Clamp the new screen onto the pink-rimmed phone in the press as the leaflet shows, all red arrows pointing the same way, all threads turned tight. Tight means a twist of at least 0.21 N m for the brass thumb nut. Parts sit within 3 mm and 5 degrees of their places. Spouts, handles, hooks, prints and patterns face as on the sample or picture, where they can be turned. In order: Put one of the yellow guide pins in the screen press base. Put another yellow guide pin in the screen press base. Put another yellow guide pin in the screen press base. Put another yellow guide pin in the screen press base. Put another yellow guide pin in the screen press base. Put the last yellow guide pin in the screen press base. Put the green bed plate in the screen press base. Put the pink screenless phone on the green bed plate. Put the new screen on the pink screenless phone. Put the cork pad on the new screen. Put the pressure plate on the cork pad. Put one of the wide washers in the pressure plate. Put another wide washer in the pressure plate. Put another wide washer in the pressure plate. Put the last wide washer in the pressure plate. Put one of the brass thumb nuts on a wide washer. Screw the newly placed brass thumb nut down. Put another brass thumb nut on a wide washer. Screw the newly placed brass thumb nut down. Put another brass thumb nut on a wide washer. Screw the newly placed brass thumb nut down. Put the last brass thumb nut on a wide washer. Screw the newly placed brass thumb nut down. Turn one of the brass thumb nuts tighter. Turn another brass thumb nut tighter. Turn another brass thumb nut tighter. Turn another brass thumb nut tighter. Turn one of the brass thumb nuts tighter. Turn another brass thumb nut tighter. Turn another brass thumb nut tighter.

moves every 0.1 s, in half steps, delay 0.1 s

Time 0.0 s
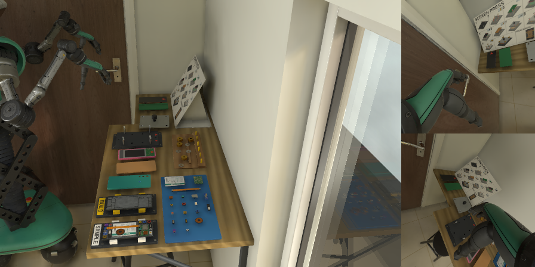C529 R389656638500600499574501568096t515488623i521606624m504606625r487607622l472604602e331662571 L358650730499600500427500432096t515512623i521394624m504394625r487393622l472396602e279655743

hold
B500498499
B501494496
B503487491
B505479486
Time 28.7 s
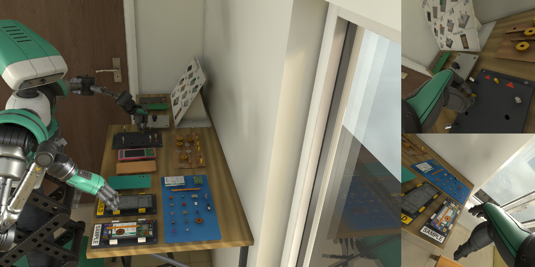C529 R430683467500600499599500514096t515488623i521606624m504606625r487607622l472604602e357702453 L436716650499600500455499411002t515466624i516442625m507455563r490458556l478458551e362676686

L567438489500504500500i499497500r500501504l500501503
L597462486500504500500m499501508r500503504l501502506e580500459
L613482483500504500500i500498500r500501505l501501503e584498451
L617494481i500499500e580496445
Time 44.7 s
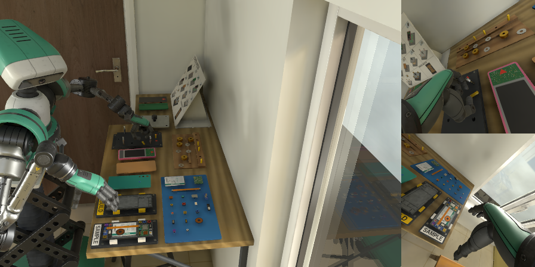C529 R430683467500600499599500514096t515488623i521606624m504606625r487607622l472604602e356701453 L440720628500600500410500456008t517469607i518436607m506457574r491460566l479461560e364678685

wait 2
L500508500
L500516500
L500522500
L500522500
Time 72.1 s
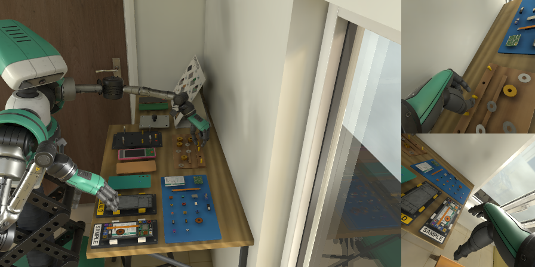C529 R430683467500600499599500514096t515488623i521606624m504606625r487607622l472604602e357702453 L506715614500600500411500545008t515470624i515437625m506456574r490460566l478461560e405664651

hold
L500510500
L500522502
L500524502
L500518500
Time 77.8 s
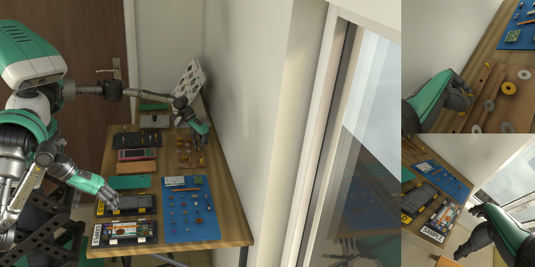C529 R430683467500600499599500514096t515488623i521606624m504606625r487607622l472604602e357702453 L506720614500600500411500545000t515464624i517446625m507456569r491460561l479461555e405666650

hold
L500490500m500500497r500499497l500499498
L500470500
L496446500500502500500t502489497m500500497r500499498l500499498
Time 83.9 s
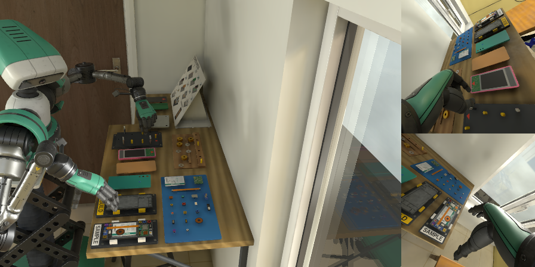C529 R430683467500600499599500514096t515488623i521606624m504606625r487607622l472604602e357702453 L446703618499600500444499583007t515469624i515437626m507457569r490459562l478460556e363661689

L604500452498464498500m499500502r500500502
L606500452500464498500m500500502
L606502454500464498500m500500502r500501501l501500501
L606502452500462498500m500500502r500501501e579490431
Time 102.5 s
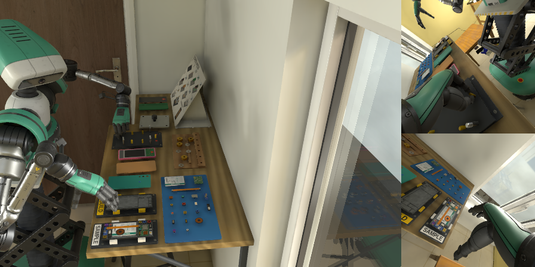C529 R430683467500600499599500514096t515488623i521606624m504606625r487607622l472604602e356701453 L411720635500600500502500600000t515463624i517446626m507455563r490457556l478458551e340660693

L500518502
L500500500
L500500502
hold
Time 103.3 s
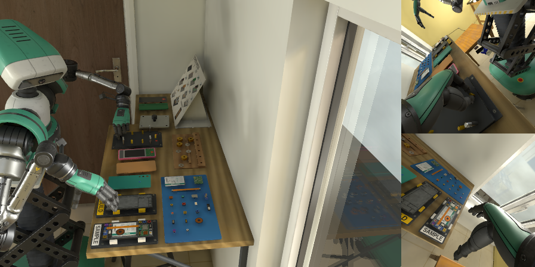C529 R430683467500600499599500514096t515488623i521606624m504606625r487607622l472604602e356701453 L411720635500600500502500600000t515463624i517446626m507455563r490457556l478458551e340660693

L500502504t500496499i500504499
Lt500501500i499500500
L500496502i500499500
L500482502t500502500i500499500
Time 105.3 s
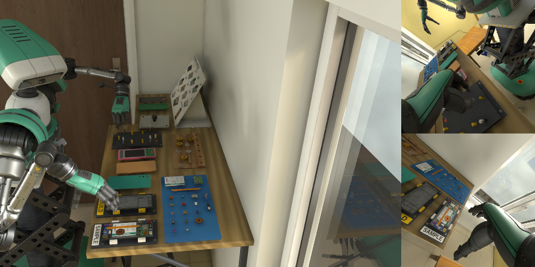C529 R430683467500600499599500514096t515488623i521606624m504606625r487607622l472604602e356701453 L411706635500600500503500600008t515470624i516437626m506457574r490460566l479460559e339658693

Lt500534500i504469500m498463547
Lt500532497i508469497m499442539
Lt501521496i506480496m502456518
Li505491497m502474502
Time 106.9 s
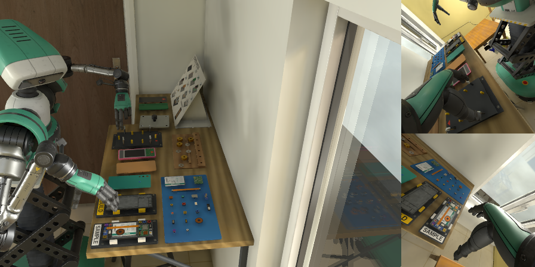C529 R430683467500600499599500514096t515488623i521606624m504606625r487607622l472604602e356701453 L413703641500600500482500598085t515502625i523402626m506401625r490460566l479461560e333655693

L510498538500462500500
L510498538500460500500
L510498538500460500500r500500499l500501500
L510500538500462500500
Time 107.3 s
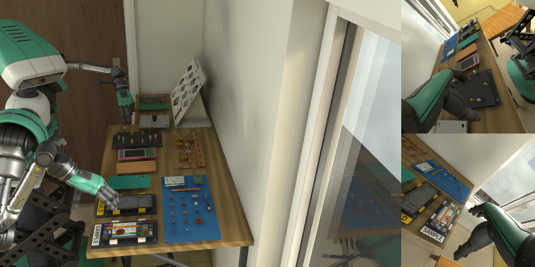C529 R430683467500600499599500514096t515488623i521606624m504606625r487607622l472604602e356701453 L415703649499600500455500590084t515503625i523404625m506404625r490460567l478460560e326651692

L512500539500462498500
L512500539500462498500
L510498538500462500500
L510498538500462500500e480498495
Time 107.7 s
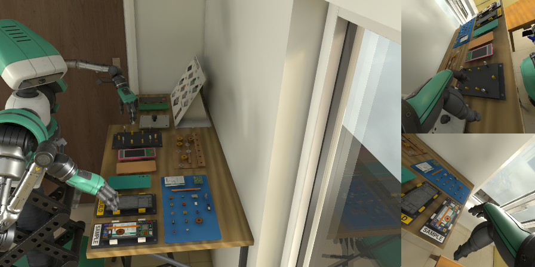C529 R430683467500600499599500514096t515488623i521606624m504606625r487607622l472604602e356701453 L418703657500600500432500574084t515503625i523404625m506404625r490460566l478461560e321648690

L512498539502462500500e484496495
L512498537502462500500e486492495
L510502536500460500500e488492496
L512498539500460498500
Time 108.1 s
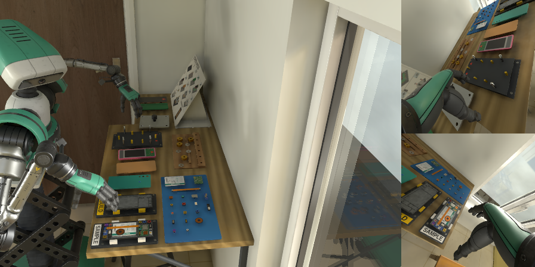C529 R430683467500600499599500514096t515488623i521606624m504606625r487607622l472604602e357702453 L420703665499600500415499552084t515503625i523404625m506404625r490460566l478461560e318647689

L510498538500462498500
L510500538500462500500
L512498539500462500500
L512500539500462500500
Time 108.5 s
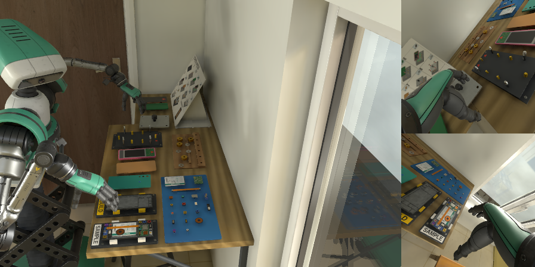C529 R430683467500600499599500514096t515488623i521606624m504606625r487607622l472604602e356701453 L423703673500600500403500526084t515503625i523404625m506404625r490460566l478461560e316646689

L510500538500462500500
L510498538500460500500
L510498536502460500500
L512500537502462500500
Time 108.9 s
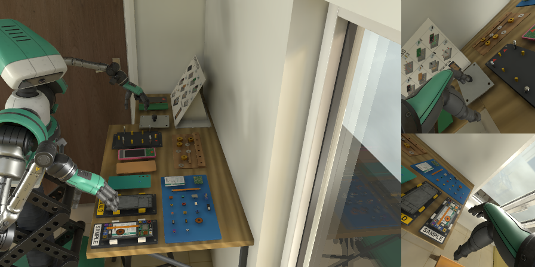C529 R430683467500600499599500514096t515488623i521606624m504606625r487607622l472604602e356701453 L425703681500600499400500498084t515503625i523404625m506404625r490460566l478461560e317645689

L512500537500462500500
L512500539500462500500
L510500538500460500500
L510498538500460500500
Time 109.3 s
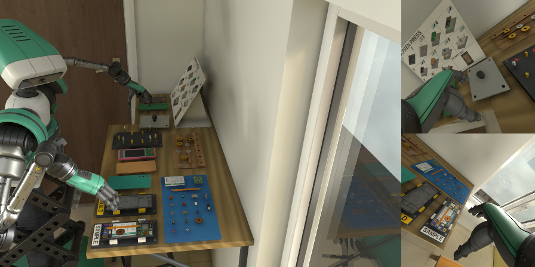C529 R430683467500600499599500514096t515488623i521606624m504606625r487607622l472604602e356701453 L428703689499600500405499470084t515503625i523404625m506404625r490460566l478461560e320646690

L512500537500462500500
L512500539500462500500
L512500539500462500500
L510500538502462500500
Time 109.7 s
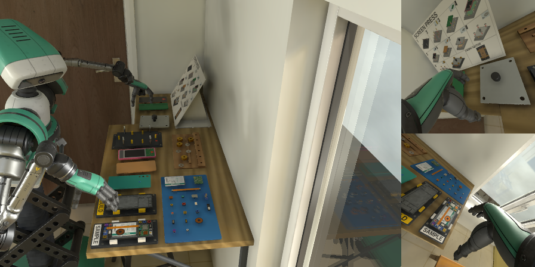C529 R430683467500600499599500514096t515488623i521606624m504606625r487607622l472604602e356701453 L430703697500600499417499444084t515503625i523404625m506404625r490460566l478461560e324648691

L510500538502460500500
L510498538500460500500
L512498539500462500500
L512500539500462500500
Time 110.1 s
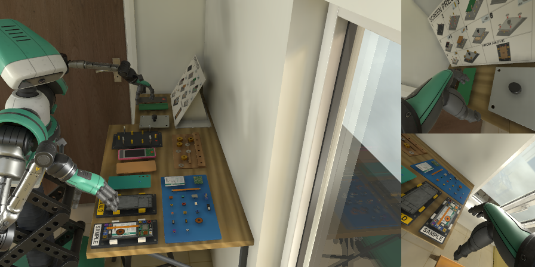C529 R430683467500600499599500514096t515488623i521606624m504606625r487607622l472604602e356701453 L433703706500600500436500423084t515503625i523404625m506404625r490460566l478461560e331652692

L512500539500462500500
L512502539502462500500
L510502536502460500500
L510504536500460500500
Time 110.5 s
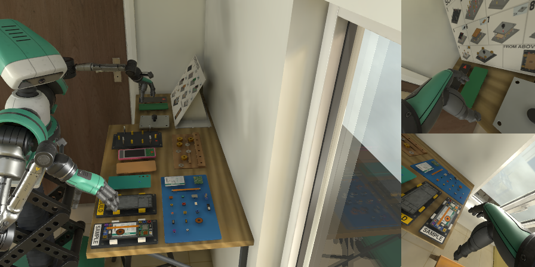C529 R430683467500600499599500514096t515488623i521606624m504606625r487607622l472604602e356701453 L435703714500600500460500408084t515503625i523404625m506404625r490460566l478461560e339657693

L510504538500462500500
L512506539500462500500
L512508539502462500500
L510514536502462500500
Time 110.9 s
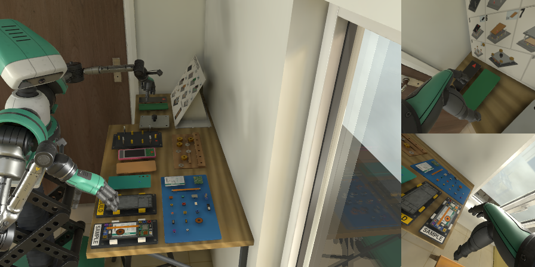C529 R430683467500600499599500514096t515488623i521606624m504606625r487607622l472604602e356701453 L438704721500600499487499401084t515503625i523404625m506404625r490460566l478461560e348663692

L509520532500462500500e546510490
L507532524500472500500e536510492
L505542516500482500500
L502544508
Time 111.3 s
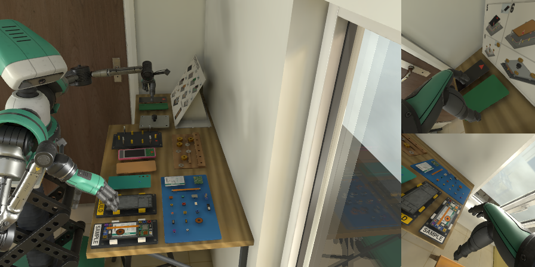C529 R430683467500600499599500514096t515488623i521606624m504606625r487607622l472604602e357702453 L440708728500600500513500401084t515503625i523404625m506404625r490460566l478461560e358666690

L500534504
L500518500
hold
hold
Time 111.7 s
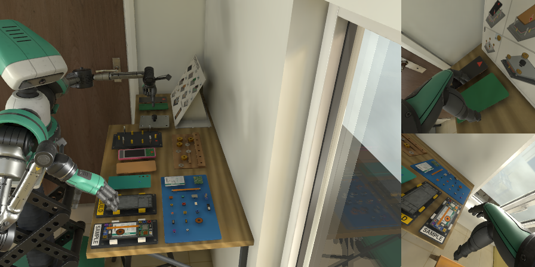C529 R430683467500600499599500514096t515488623i521606624m504606625r487607622l472604602e357702453 L440716729500600500516500401084t515503625i523404625m506404625r490460566l478461560e359668689

hold
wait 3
L500510500502500500500
L500520502504500500500
L502526502
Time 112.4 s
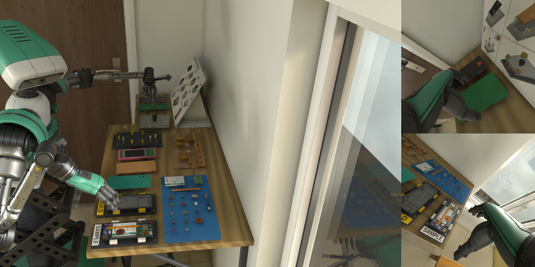C529 R430683467500600499599500514096t515488623i521606624m504606625r487607622l472604602e357702453 L440716729500600500516500401084t515503625i523404625m506404625r490460566l478461560e359668689

L500526500
L500522500
L500514500502500500500
L500506500
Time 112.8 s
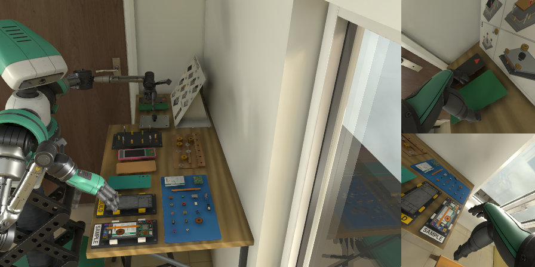C529 R430683467500600499599500514096t515488623i521606624m504606625r487607622l472604602e357702453 L440721729500600501516501401084t515503625i523404625m506404625r490460566l478461560e359670689

hold
hold
Lt500496500i500505500m500505500
Lt500491500
Lt500496500i500505500m500505500
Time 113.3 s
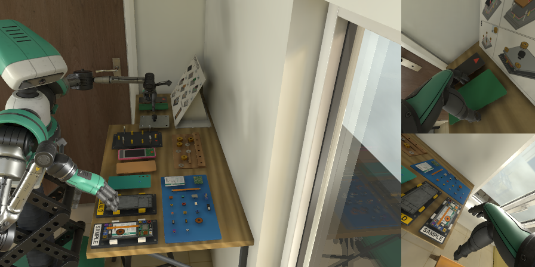C529 R430683467500600499599500514096t515488623i521606624m504606625r487607622l472604602e357702453 L441722729500600502516502401082t515502625i523405625m506404625r490460566l478461560e359670689

Lt500497499i500505500m500505500
Lt500499500i500502500m500501500
Lt500493500i500503500m500502500r500500499l501499499
Lt500488501i500504501m500503500r500500497l501499497
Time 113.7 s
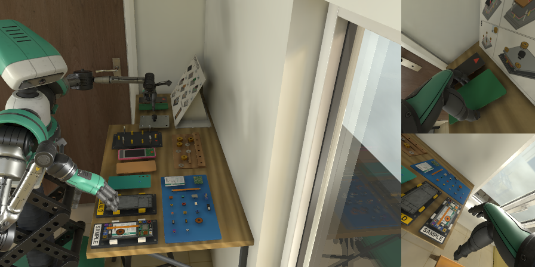C529 R430683467500600499599500514096t515488623i521606624m504606625r487607622l472604602e357702453 L440722729500600502516502401074t515499624i523410625m506409625r490460566l478461560e359670689

Lt500488501m500504500
Lt501487500i500507500m500507499r500500497l501500497
L500500500m500507500r500500497l501500498
Ll500500498
Lr500500497l500500498
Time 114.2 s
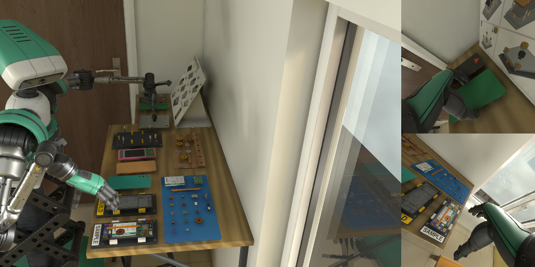C529 R430683467500600499599500514096t515488623i521606624m504606625r487607622l472604602e357702453 L440722729500600502516502401071t515496624i524410625m507410625r490460561l479460556e359670689

hold
L500488500r500499497l500499498
L500470500
L500452500500504500500
L498442498500512500500r500499498l500499498
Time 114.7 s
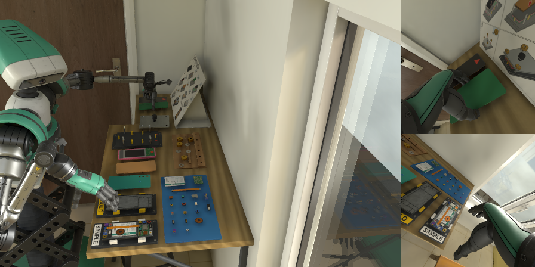C529 R430683467500600499599500514096t515488623i521606624m504606625r487607622l472604602e357702453 L441720729500600502516502401071t515497624i524410625m507410625r490460558l479460553e359670689

L498444492500524500500
L499452486500534500500
L497462478500538500500r499498499
L495470470500540500500
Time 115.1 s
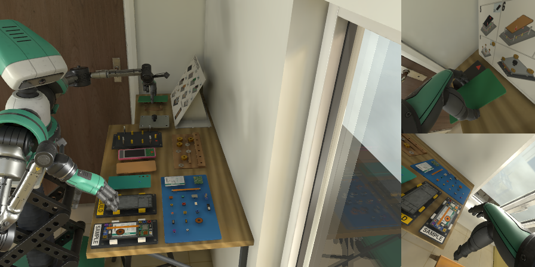C529 R430683467500600499599500514096t515488623i521606624m504606625r487607622l472604602e357702453 L440709728500600502500502400071t515497624i524410625m507410625r490459556l478459551e355666691

L496478462500540500500
L496484460500540500500
L496488458500540500500
L496490458498540500500
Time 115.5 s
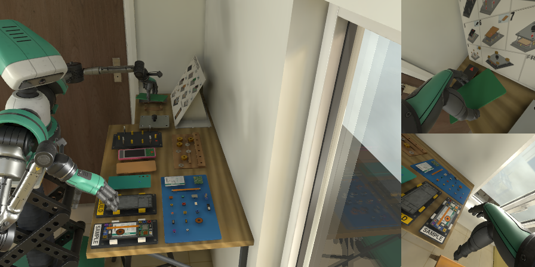C529 R430683467500600499599500514096t515488623i521606624m504606625r487607622l472604602e357702453 L440704721501600502472502404071t515497624i524410625m507410625r490457556l478458551e346662693

L496492458498540500500
L496494458500540500500
L496498458500538502500
L496498458500538502500
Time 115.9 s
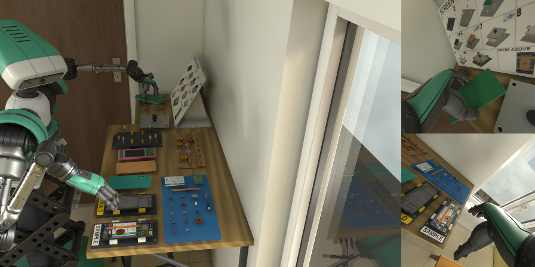C529 R430683467500600499599500514096t515488623i521606624m504606625r487607622l472604602e357702453 L439703712501600502445502416071t515497624i524410625m507410625r490457556l478458551e338657693

L496498458498540500500
L496498458498540500500
L496498458500540500500
L496498456500540500500
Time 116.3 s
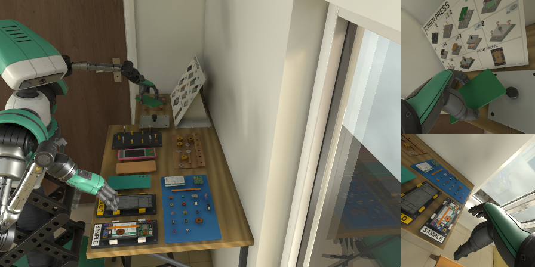C529 R430683467500600499599500514096t515488623i521606624m504606625r487607622l472604602e357702453 L438703703501600501424501435071t515497624i524410625m507410625r490457556l478458551e332654693

L496500458500540500500
L496500458498538500500
L496498458498538500500
L496498458500540500500
